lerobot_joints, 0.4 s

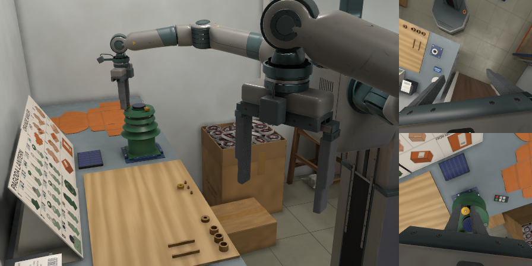R joints 102 63 -111 57 -80 85 20, 621 -683 230, 0 0 -100, -45 -89 0, 28. L joints 126 72 -100 106 -72 110 -111, 478 477 438, 0 0 -100, -54 84 0, 128. Torso joints 764. Base. Camera 748 1001 770, -24 -90 -38, -96 27 -2
{"right_j1.pos": 102.5, "right_j2.pos": 63.2, "right_j3.pos": -111.1, "right_j4.pos": 57.3, "right_j5.pos": -79.9, "right_j6.pos": 84.6, "right_j7.pos": 19.7, "right_grip.pos": 22, "left_j1.pos": 126.1, "left_j2.pos": 72.3, "left_j3.pos": -99.5, "left_j4.pos": 106.4, "left_j5.pos": -72.1, "left_j6.pos": 110.3, "left_j7.pos": -110.5, "left_grip.pos": 100, "t1.pos": 764.3, "forward.pos": 0.0, "left.pos": 0.0, "turn_left.pos": 0.0}

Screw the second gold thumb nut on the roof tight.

{"right_j1.pos": 100.9, "right_j2.pos": 63.6, "right_j3.pos": -107.8, "right_j4.pos": 58.4, "right_j5.pos": -81.7, "right_j6.pos": 85.6, "right_j7.pos": -34.5, "right_grip.pos": 22, "left_j1.pos": 126.1, "left_j2.pos": 72.3, "left_j3.pos": -99.5, "left_j4.pos": 106.4, "left_j5.pos": -72.1, "left_j6.pos": 110.3, "left_j7.pos": -110.5, "left_grip.pos": 100, "t1.pos": 764.4, "forward.pos": 0.0, "left.pos": 0.0, "turn_left.pos": 0.0}
